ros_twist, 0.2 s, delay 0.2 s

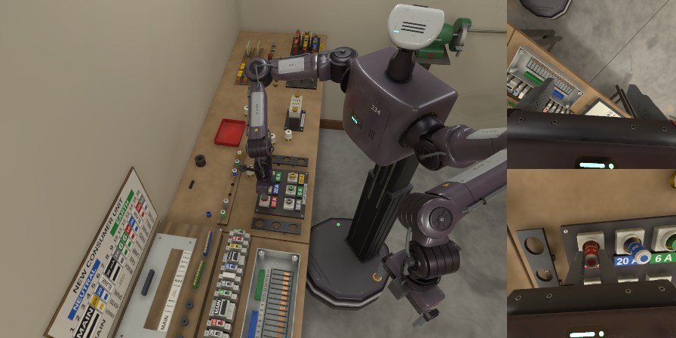R 427 -159 78, 0 0 -100, -59 -81 0, 20. L 403 482 470, 0 0 -100, 0 100 0, 110. Base. Camera 771 594 1249, -24 -59 -77, -90 43 -5

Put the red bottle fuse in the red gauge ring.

right_twist: {linear: {x: 0.000, y: 0.000, z: 0.000}, angular: {x: 0.00, y: 0.00, z: 0.00}}
right_gripper: {position: 0.034}
left_twist: {linear: {x: 0.000, y: 0.000, z: 0.000}, angular: {x: 0.00, y: 0.00, z: 0.00}}
left_gripper: {position: 0.110}
cmd_vel: {linear: {x: 0.000, y: 0.000}, angular: {z: 0.00}}
